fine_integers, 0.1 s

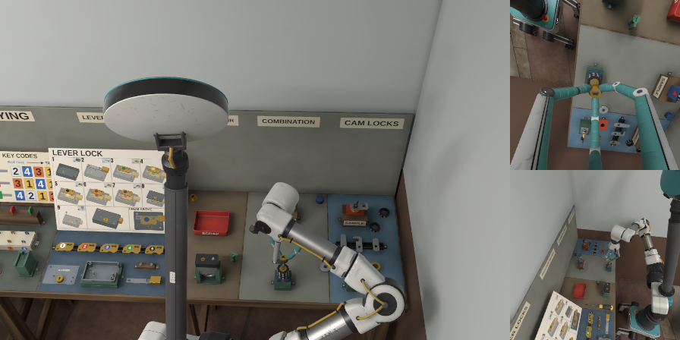R 491 -206 148, 3 -1 -100, 98 -17 3, 18, tips 0 -14 199, 14 8 199, -14 8 199. Base. Camera -489 -403 1668, 64 18 -74, 23 -97 -3
49067,-20623,14837,23803,20032,241,1769,0,-1403,19912,1352,781,19923,-1380,827,19890,0,0,0

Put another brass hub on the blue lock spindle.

48988,-20638,14609,24241,19682,446,295,0,-730,19717,508,305,19608,-554,348,19583,8,-7,0
